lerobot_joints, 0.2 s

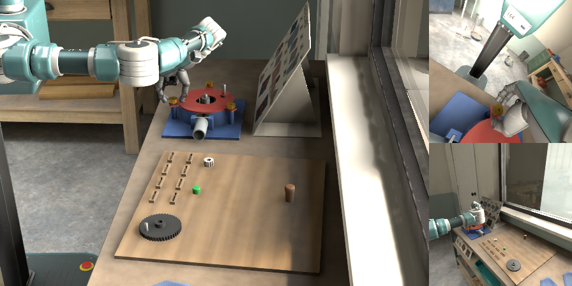R joints 90 10 -95 73 128 -97 -108, 455 75 77, -2 2 -100, -99 16 3, 32, tips 15 23 124, 24 70 125, 6 70 125, -10 40 66, -21 39 60. Torso joints 600. Base. Camera 619 -1741 906, -2 88 -47, 100 1 -3
{"j1.pos": 89.9, "j2.pos": 9.7, "j3.pos": -95.0, "j4.pos": 72.6, "j5.pos": 128.0, "j6.pos": -96.8, "j7.pos": -107.8, "grip.pos": 34, "thumb_x.pos": 14.9, "thumb_y.pos": 22.6, "thumb_z.pos": 124.0, "index_x.pos": 23.9, "index_y.pos": 70.1, "index_z.pos": 124.9, "middle_x.pos": 6.2, "middle_y.pos": 70.0, "middle_z.pos": 125.3, "ring_x.pos": -10.0, "ring_y.pos": 39.9, "ring_z.pos": 66.1, "little_x.pos": -21.2, "little_y.pos": 38.9, "little_z.pos": 59.9, "t1.pos": 599.6, "forward.pos": 0.0, "left.pos": 0.0, "turn_left.pos": 0.0}

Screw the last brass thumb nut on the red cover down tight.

{"j1.pos": 90.3, "j2.pos": 4.6, "j3.pos": -95.9, "j4.pos": 68.8, "j5.pos": 124.4, "j6.pos": -105.3, "j7.pos": -121.1, "grip.pos": 26, "thumb_x.pos": 14.9, "thumb_y.pos": 26.3, "thumb_z.pos": 124.0, "index_x.pos": 23.9, "index_y.pos": 66.5, "index_z.pos": 124.9, "middle_x.pos": 6.2, "middle_y.pos": 65.6, "middle_z.pos": 125.3, "ring_x.pos": -10.0, "ring_y.pos": 40.0, "ring_z.pos": 66.2, "little_x.pos": -20.9, "little_y.pos": 38.8, "little_z.pos": 59.8, "t1.pos": 600.3, "forward.pos": -0.1, "left.pos": 0.0, "turn_left.pos": 0.0}
